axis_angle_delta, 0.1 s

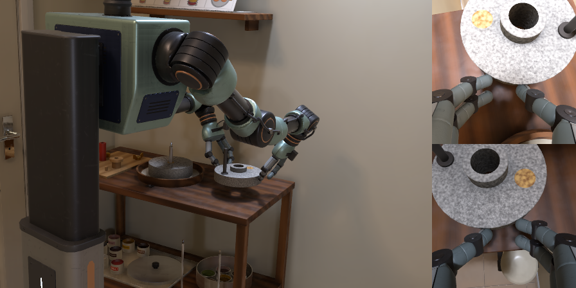R 635 -67 942, -8 50 -87, 99 14 -1, 28, tips 0 -23 145, 12 22 147, -12 21 146. L 631 109 940, -6 -49 -87, -100 9 2, 29, tips 0 24 146, 12 -22 147, -12 -21 147. Base. Camera -802 -982 1490, 76 60 -26, 63 -78 5

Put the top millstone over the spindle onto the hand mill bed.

right position: -0.3 2.6 3.5; rotation: 0.91 0.08 -0.40 3.1; gripper: 1.2; thumb: 0.0 0.4 -0.1; index: 0.0 -0.2 -0.1; middle: 0.0 0.0 0.0
left position: 0.0 -2.5 3.6; rotation: -0.89 0.01 0.46 3.3; gripper: 1.3; thumb: 0.0 -0.7 -0.1; index: 0.0 0.1 0.0; middle: 0.0 -0.1 -0.1
base: 0.0 0.0 0.0
